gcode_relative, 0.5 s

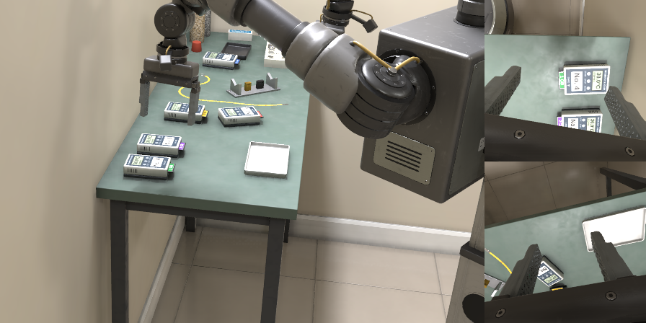R 501 -201 210, 8 5 -100, -59 81 -1, 59. L 606 215 169, -6 13 -99, 91 41 0, 100. Base. Camera -577 1314 877, 59 -67 -45, -73 -68 6

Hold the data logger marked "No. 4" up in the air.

T1 G91 G1 X-22.4 Y126.3 Z-1.3 A3.1 B-3.4 C29.2 S59.5
T2 G91 G1 X51.2 Y-1.1 Z-50.8 A6.4 B2.2 C-52.6 S100.0
